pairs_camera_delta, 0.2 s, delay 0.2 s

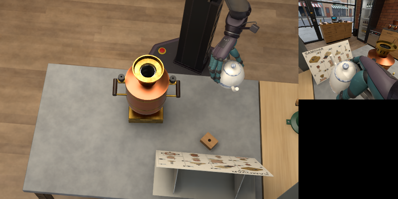R 302 -102 1665, 29 79 54, -83 49 -28, 96, tips 16 -13 123, 21 105 124, 3 104 125, -13 99 121, -28 96 106. Base. Camera 2571, 3 -43 -90

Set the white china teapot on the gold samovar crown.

position x=-27 y=-13 z=-72 rotation rx=-0.6 ry=+8.8 rz=+17.8 grip=-9 thumb thumb_x=-2 thumb_y=+40 thumb_z=+1 index index_x=-1 index_y=-34 index_z=+3 middle middle_x=+1 middle_y=-21 middle_z=+0 ring ring_x=+2 ring_y=-11 ring_z=+1 little little_x=+0 little_y=+0 little_z=+1 | base forward=+0 left=+0 turn_left=+0.0
